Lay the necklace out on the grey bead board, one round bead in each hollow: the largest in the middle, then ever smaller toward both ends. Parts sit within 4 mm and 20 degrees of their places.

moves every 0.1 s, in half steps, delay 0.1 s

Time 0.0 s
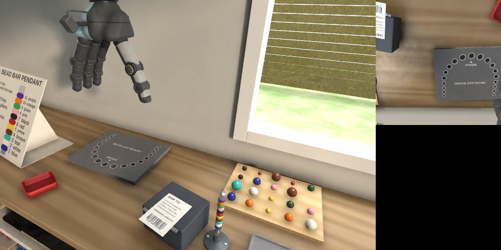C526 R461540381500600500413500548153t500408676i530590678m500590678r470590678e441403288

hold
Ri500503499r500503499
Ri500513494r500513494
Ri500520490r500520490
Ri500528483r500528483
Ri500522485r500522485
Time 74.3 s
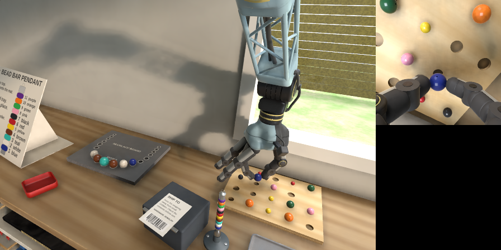C526 R560605387500600500400500495019t500478676i530616664m500520678r470614666e505469309

R498468499i500496503m500496498r500504497
R500472500
R500482500
hold
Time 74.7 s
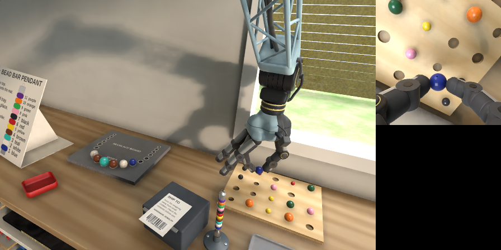C526 R559599387500600500400500495019t500478676i530612667m500520678r470615666e504465308

hold
hold
R489498503
R475496506
R452492513
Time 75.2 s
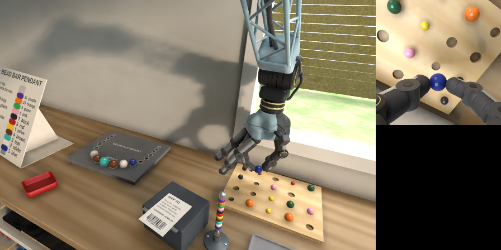C526 R558598387500600500400500495019t500478676i530611667m500520678r470616665e504464308

R433490517500498500500
R412490521
R397490526
R389490528497498501500
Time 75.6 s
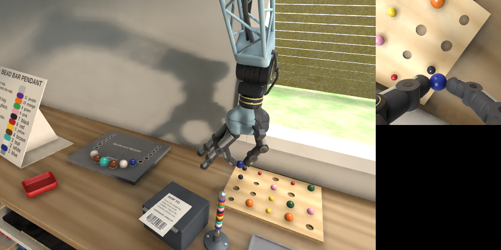C526 R543597391500600501400500494019t500478676i530611667m500520678r470616665e498458310

R388492529
R389496528499498502500
R389496528500498500500e443470528
R387500527500498500500e442474530
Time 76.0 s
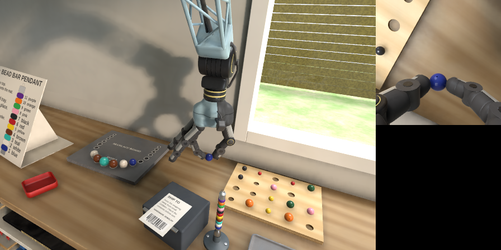C526 R520595397500600500400500493019t500478676i530611667m500520678r470616665e488450315

R386502528e444480529
R389504528499498502500e447486528
R391504529
R389502530500498500500
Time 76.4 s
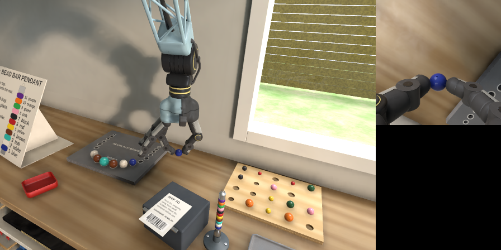C526 R497596403500600500400500492019t500478676i530611667m500520678r470616665e476446322

R389502528500498500500
R389502528
R389500528499498502500
R388500529
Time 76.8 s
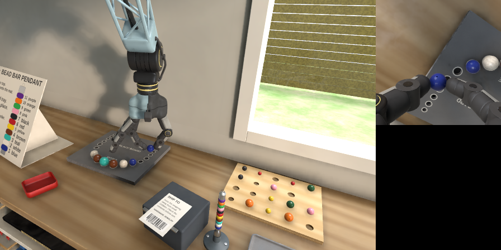C526 R473596410500600500400500491019t500478676i530611667m500520678r470616665e464444328

R389500528500498500500
R391500529502498501500
R391498529502498501500
R392500527500498500500
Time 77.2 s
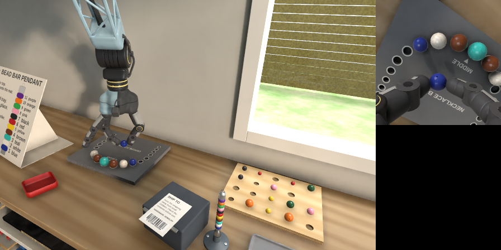C526 R450596416500600500401500490019t500478676i530611667m500520678r470616665e452444334

R394500526
R410500524500498500500
R429498520e454506517
R450498512
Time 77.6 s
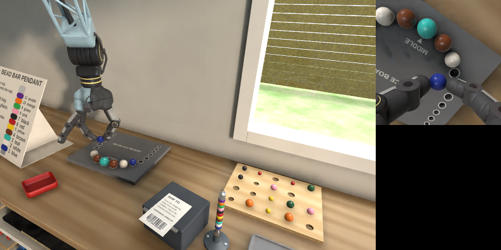C526 R432596421500600500401500489019t500478676i530611667m500520678r470616665e440445339

R467498508
R483500504
hold
hold
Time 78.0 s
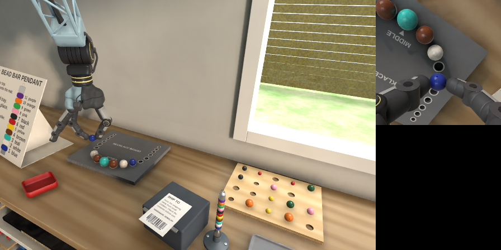C526 R424596423500600500401500489019t500478676i530611667m500520678r470616665e435446340

hold
R500510500
R499524502
R497536501
R497538501
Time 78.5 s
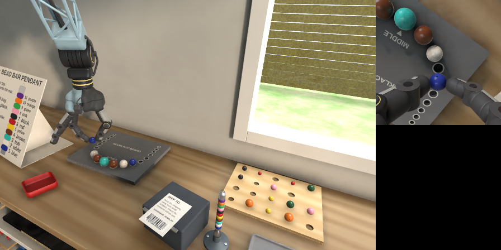C526 R424599423500600500401500488019t500478676i530611667m500520678r470616665e435447341

R500536500
R500532500
R500524500
R500514500
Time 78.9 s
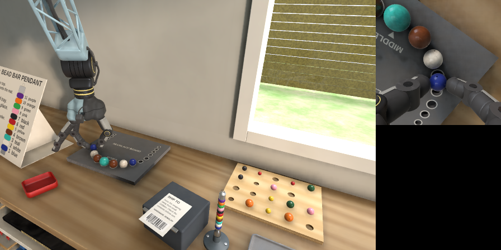C526 R423607423500600500401500488019t500478676i530611667m500520678r470616665e435452344

R500506500
R501502498
hold
hold
hold
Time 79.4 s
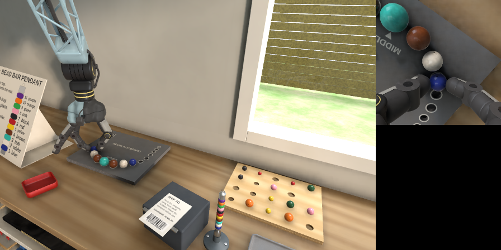C526 R423608423500600500401500488019t500478676i530611667m500520678r470616665e435453345

R500500500i500499500m500497499r500501499
R500502500t500501500m500499500r500501500
Rt500499500i500501500m500501500
Ri500501500r500501499
Rt500499500m500501500
R500498500t500499500m500501500r500499501
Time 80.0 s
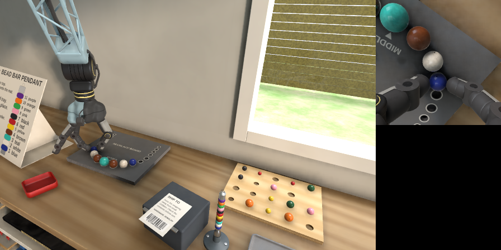C526 R423608423500600500401500488021t500477676i530612667m500521678r470615665e435454345

R500490500t500496500m500503500
R501478498t500492500i500505497m500507500r500503498
R505462496t500490500i500509493m500510500r500506495
R514454492500502500500t500490500i500510492m500510500r500507494
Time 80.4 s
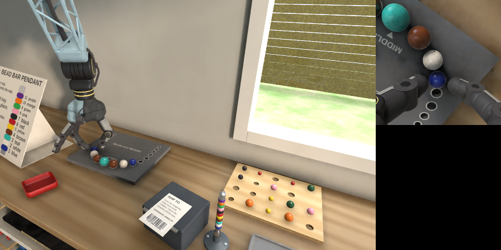C526 R423606423500600500401500488027t500473676i530612667m500524678r470616665e435452344

R539456482500508500500i500508493m500507500r500506495
R567464471500514500500r500504496
R591474460499518502500i500503497
R601484454499520502500r500501499
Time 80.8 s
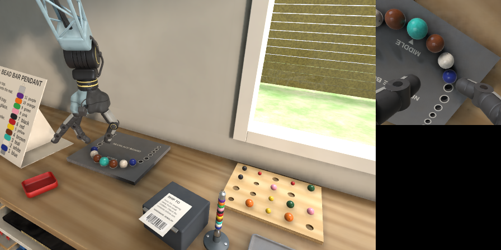C526 R431598420500600501400501494046t500464676i530622659m500533678r470624658e439445339

R604494454497522501500
R604498454498522499500i500501499r500503497
R602500453500522500500r500504496e540486473
R603502451500520500500
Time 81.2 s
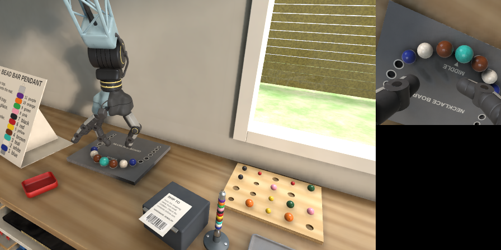C526 R452596410500600500400500509047t500464676i530624657m500534678r470622660e449440332

R604502454500520500500r500503497
R604502454498522499500
R604502454498522499500
R602500453500520500500r500503497
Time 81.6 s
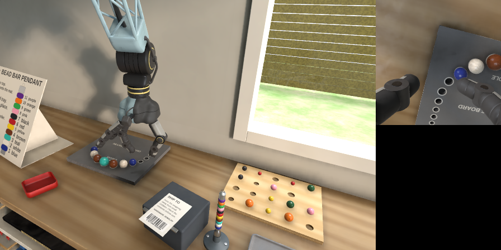C526 R474596400500600500403500524047t500464676i530624657m500534678r470620661e459438326

R603500451500520500500
R605498452500522500500r500503497
R603498455500522500500r500503497
R603498455500520500500r500506494
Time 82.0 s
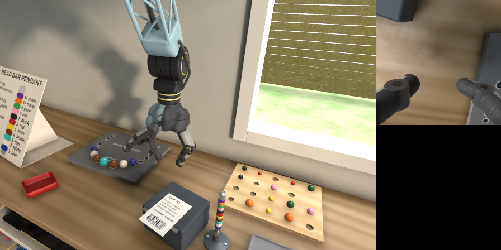C526 R495596390500600500408500539047t500464676i530624657m500534678r470619662e469438319

R602500453500520500500r500507494
R603500451500522500500
R604502454500522500500r500504497
R604502454498520499500r500503497e539514479
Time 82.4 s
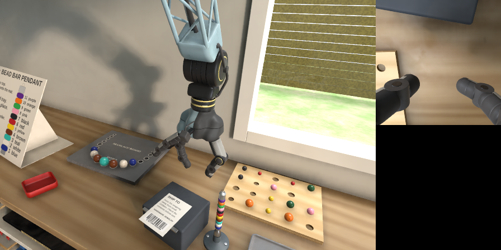C526 R517596380499600500415499552047t500464676i530624657m500534678r470622659e480439313

R601504454498520499500e538516481
R595504457500520500500e539518479
R583506462501518498500e536518480
R566506470501514498500e528516485
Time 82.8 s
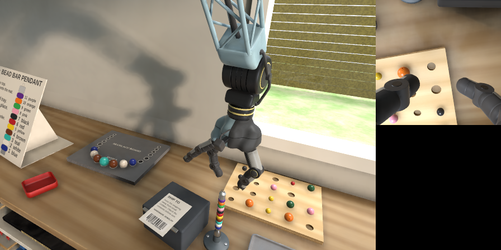C526 R538597370499600500424500565047t500464676i530624657m500534678r470625657e488443308

R546504479501510498500
R530504486500506500500
hold
R504500498
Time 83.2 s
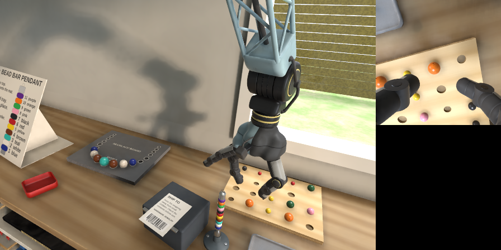C526 R548598365499600500429500570047t500464676i530624657m500534678r470625656e493446305

hold
hold
R500512500t500502500m500499500
R498526499t500505500m500495500
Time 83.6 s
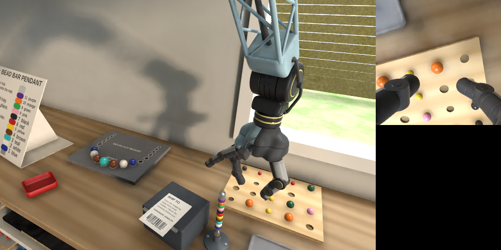C526 R549598365500600500429500571047t500464676i530624657m500534678r470625656e494446305

R498538499
R499540497t500505500m500495500
R499538497t500505500m500495500
R500532500t500505500m500495500
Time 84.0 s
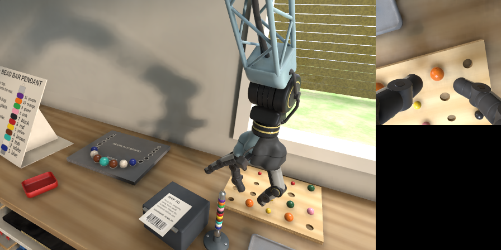C526 R549603365499600500429500571039t500468676i530624657m500530678r470625656e496450307

R500522500t500505500m500495500
R500512500t500505500m500495500
R500504500t500505500m500495500
Rt500505500m500495500
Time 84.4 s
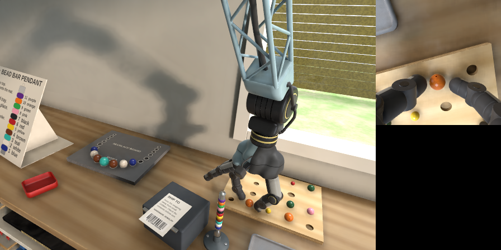C526 R549610365499600500429500571027t500474676i530624657m500523678r470625656e497453308

Rt500505500m500495500
Rt500505500m500495500
Rt500501500m500499500
Rt500503499i500497503m500496498r500497503
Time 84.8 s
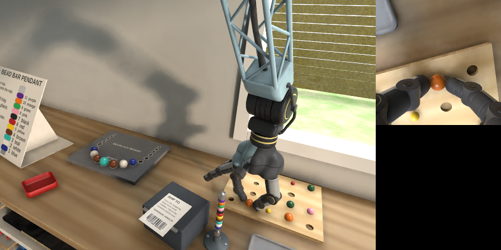C526 R549610365500600500429500571018t500478676i530624657m500519678r470625656e497453308

R500500500i500496504r500493506
Rt500504498i500494505m500494498r500493506
R500494500t500504499i500492506
R500488500i500492506r500494504
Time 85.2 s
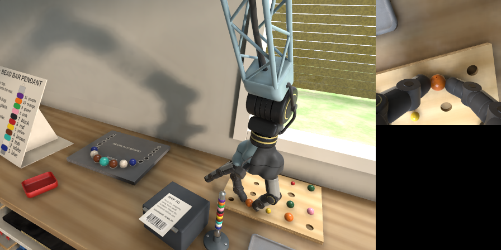C526 R549610365500600500429500571017t500478676i530621660m500519678r470620661e497453308

R500480500i500494505r500495504
R498472499i500495504r500494504
R498466499
R498464499
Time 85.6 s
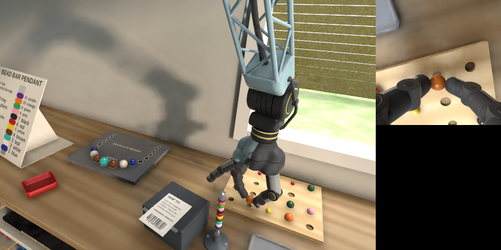C526 R549606365500600500429500571017t500478676i530613666m500518678r470614666e496451307

R500466500
R500472500
R500484500
hold
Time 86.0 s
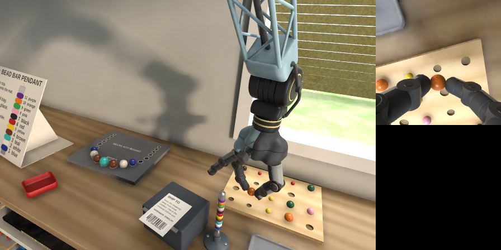C526 R549599365500600500429500571017t500478676i530611668m500519678r470611667e494446305

hold
hold
R489498507
R475496513
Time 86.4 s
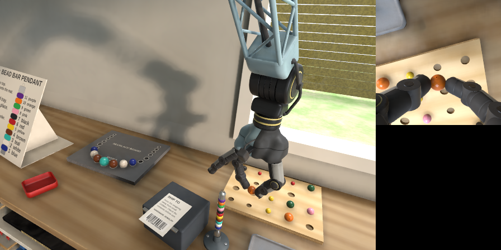C526 R549598365500600500429500571017t500478676i530611668m500518678r470611667e494446305

R455492524
R440490533
R419490544
R406492553
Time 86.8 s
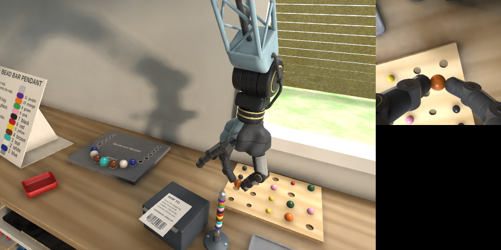C526 R538597370500600500429500571017t500478676i530611668m500518678r470611667e490444307

R399494557e438484544
R399498557e437490545
R397502556e441494541
R398502554e445496536
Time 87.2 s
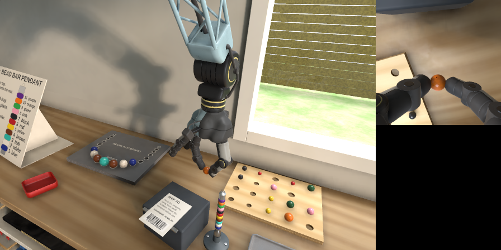C526 R518596382500600500429500571017t500478676i530611668m500518678r470611667e478440316

R400500556e444498538
R399500557e442500537
R399500557e443502535
R400500556500500500500e444504534
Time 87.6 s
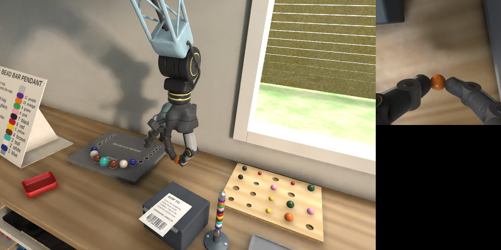C526 R499596393500600500429500571017t500478676i530611668m500518678r470611667e465440324

R401500554e444506534
R405500551e445508532
R418500546e453508527
R433502536e463508522
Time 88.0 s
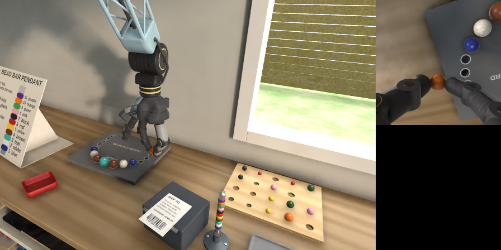C526 R479596405500600500429500571017t500478676i530611668m500518678r470611667e453441331

R454502525e474506515
R471500517e485506509
R486498508e493502503
hold
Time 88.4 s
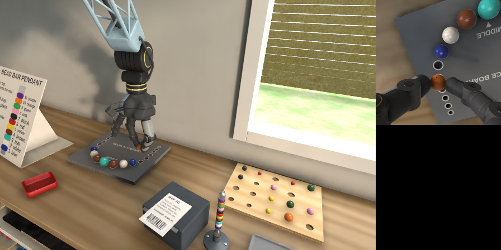C526 R467597411500600500429500571017t500478676i530611668m500518678r470611667e447442334

hold
hold
R499512497
R499526497
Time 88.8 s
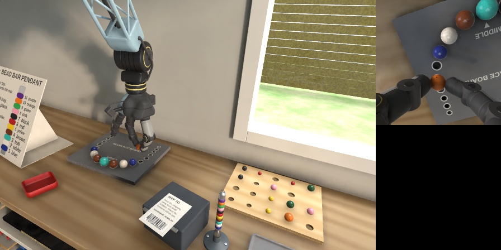C526 R467597411500600500429500571017t500478676i530611668m500518678r470611667e447442334

R502536497
R501538498
R501536498
R499532497
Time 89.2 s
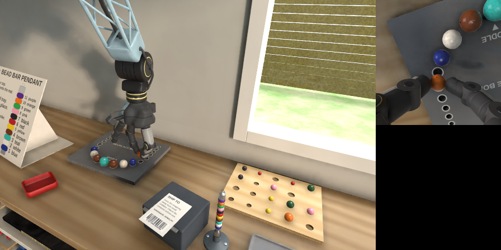C526 R467603410500600500429500571017t500478676i530611668m500518678r470611667e448446337

R501522498
R501514498
R500506500
hold
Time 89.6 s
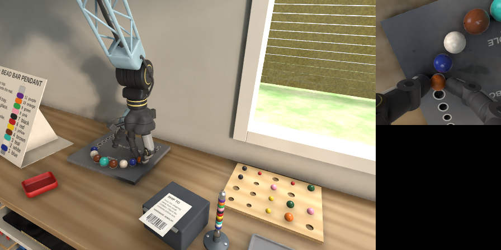C526 R468609410500600500429500571017t500478676i530611668m500518678r470611667e449449339

hold
hold
R500500500t500502499m500498499
R500502500t500499500m500499500
Rm500501500
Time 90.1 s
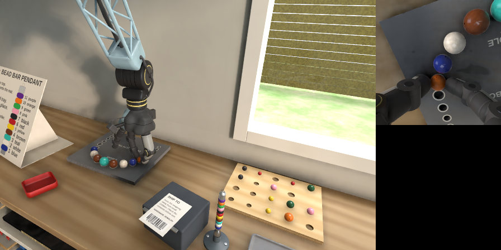C526 R467609410500600500429500571017t500478676i530611668m500519678r470611667e449449339

Rt500499500
Rt500498500m500501500
R500500500m500501500
R500490500t500494500i500501499m500505500r500501499
R501476498t500490500i500507495m500508500r500507495
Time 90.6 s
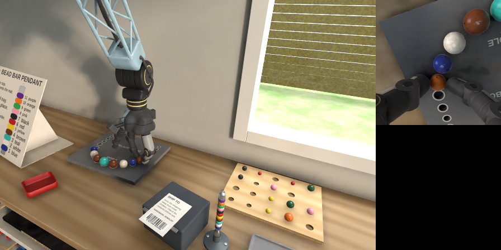C526 R467609410500600500429500571020t500477676i530611668m500520678r470611667e449449339

R507460497t500489500i500510492m500511500r500510493
R514452492t500490500i500510492m500510500r500510493
R540452480t500494500i500507494r500507495
R567458464
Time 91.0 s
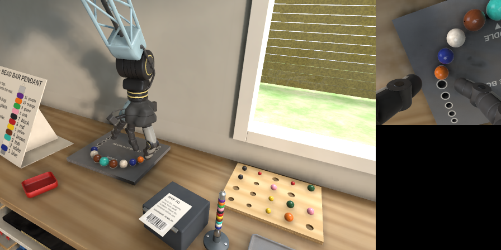C526 R469600409500600500429500571043t500465676i530621660m500532678r470622660e449445335

R591468453i500503498r500502498
R599480446
R602486446498502499500r500503497
R602490446
